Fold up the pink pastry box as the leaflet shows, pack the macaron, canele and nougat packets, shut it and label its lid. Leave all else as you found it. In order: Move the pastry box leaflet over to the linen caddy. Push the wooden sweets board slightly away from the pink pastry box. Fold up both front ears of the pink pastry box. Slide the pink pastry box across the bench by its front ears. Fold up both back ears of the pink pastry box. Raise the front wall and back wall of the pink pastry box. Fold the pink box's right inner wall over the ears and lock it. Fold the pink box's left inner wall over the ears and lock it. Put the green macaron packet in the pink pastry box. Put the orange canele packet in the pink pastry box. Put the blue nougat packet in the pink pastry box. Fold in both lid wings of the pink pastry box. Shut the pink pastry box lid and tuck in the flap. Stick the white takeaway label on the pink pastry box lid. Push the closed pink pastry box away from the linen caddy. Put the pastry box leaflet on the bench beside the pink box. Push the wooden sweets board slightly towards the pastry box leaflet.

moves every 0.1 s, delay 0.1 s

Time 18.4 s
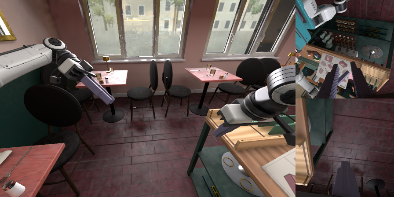C531 R568585329498593537400500493000e631528264 L468555340573561468495551586030e404527286 E494531

B511500440
R500500499 L501500500 B511500436
B512499432
B514499428
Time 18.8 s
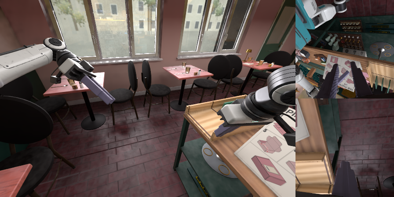C531 R569585328498593537400500493000e631528264 L468555340573561468495551586030e404527285 E494531

B514499425
B514499422
B515499420
R501500500 B516499419
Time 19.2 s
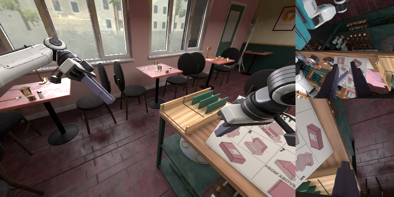C531 R569585328498593538400500493000e631528265 L468555340573561468495551586030e404527285 E494531

B516499417
B515499416
B515499416
B515498416
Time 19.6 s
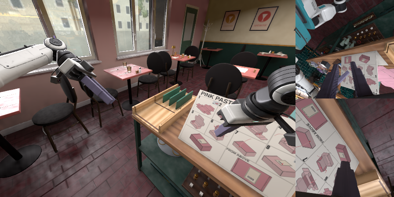C531 R569585328498593537400500493000e631528265 L468555340572561468495551586030e403527284 E494531

B516498416
B516499418
B515499419
B514499421
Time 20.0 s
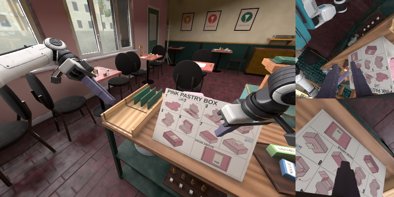C531 R569585328498593537400500493000e633528261 L468555340572561468495551586030e406527288 E494531

B514499424
B514499427
B513499430
B512499434
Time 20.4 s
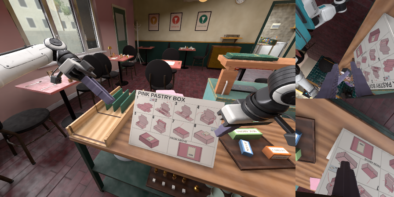C531 R569585328498593537400500493000e631528264 L468555340572561468495551586030e404527285 E494531

B511500438
B511500442
R499500500 B510500447
B509499453
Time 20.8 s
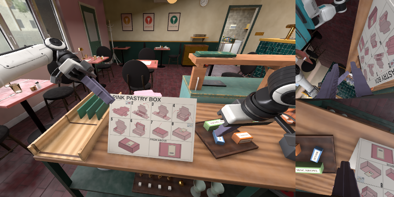C531 R569585328498593537400500493000e632528263 L468555340572561468495551586030e404527286 E494531

B508499458
L499499500 B507500463
B505500469
R499500500 B504500476
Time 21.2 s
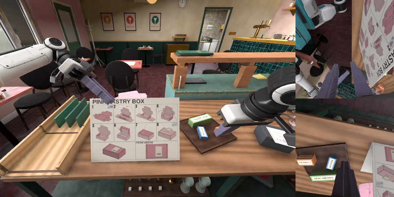C531 R568585328498593537400500493000e632528263 L468555340572561468495551586030e405527287 E494531

L500500499 B503500482
R499500501 L499500500 B503500488
B502500494
B507500499
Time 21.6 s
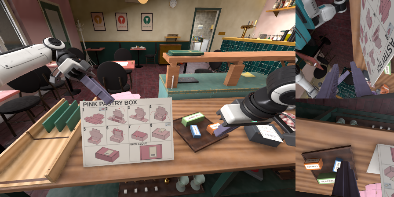C531 R568585329498593537400500493000e632528262 L468555340573561468495551586030e405527288 E494531

B519500500
L500501501 B533500500
B540500500
B535500500
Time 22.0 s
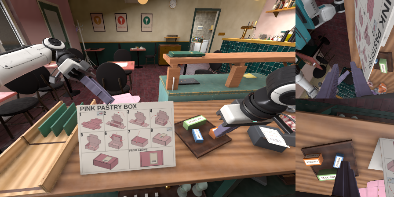C531 R568585329498593538400500494000e632528260 L468555340573561469495550586030e405527286 E494531

R500500499500499500500 B520500500
hold
hold
hold
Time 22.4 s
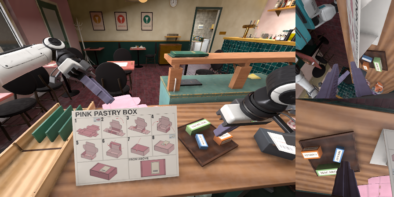C531 R568585329498593537400500493000e632528262 L468555340573561468495551586030e405527288 E494531

R500500501
hold
hold
E499502
E491516
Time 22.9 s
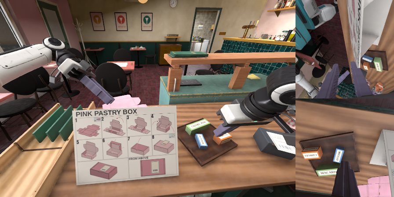C531 R568585329498593537400500493000e632528262 L468555340573561468495551586030e405527288 E494531

E481535
E475546
E479538
hold
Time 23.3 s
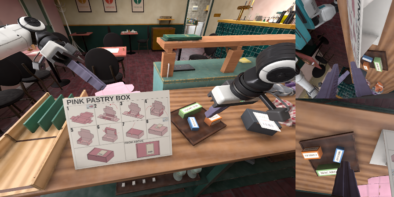C539 R561582334495593537401500485000e630525273 L460552338575561474488551585030e401524282 E490539

hold
hold
hold
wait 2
L502512513500499500500
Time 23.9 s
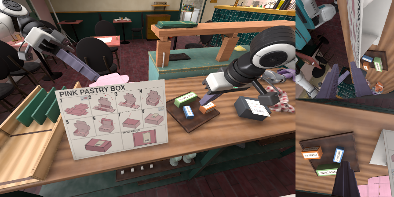C542 R558581337494593537402500482000e628525277 L457552337575561476486551585030e400523279 E488542

L505524524
L510527520500499500500
L515523510
L518519501
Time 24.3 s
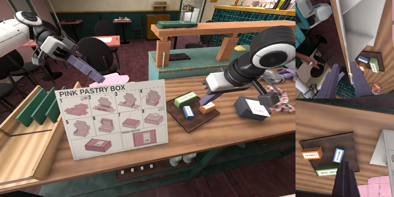C542 R558582337494593537402500482000e628524277 L459559344576561477485551585030e408528285 E488542

L520518496
L520517494
L519515494e491514495
L512509496
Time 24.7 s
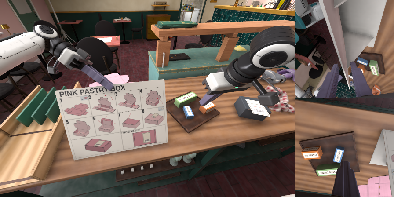C542 R558581337494593537402500482000e628525277 L468568343576561477485550585030e405532284 E488542

hold
hold
L500500500500500500470
hold
hold
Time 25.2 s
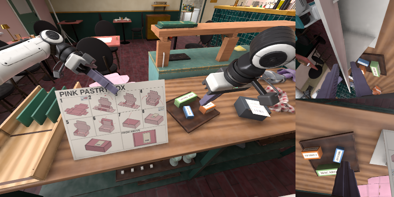C542 R558582337494593537402500482000e628525277 L471570342576561478485550585030e404535284 E488542

hold
hold
L500500500
L500497500
L500484500
